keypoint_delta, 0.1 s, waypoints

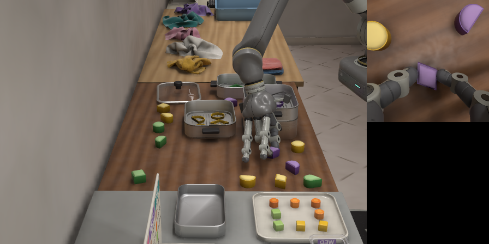R 250 756 1591, 26 94 -24, -51 -8 -86, 25, tips 0 -26 176, 30 122 159, 0 22 178, -30 119 162. Base. Camera 788, -1 39 92, 100 2 0

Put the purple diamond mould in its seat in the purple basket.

R502477501490500487505503513t500504499i500491507m500493498r500495503
